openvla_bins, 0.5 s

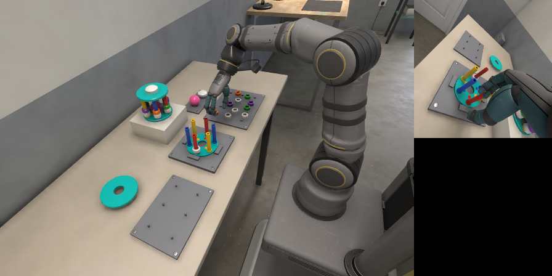R 38 -93 717, 6 73 68, -72 51 -47, 36, tips 13 15 105, 17 63 106, 3 64 106. Base. Camera 545, -7 -73 -68

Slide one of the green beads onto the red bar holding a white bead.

185 96 190 132 171 167 115 128 128 128 128 128 128 128 128 128 128 128 128
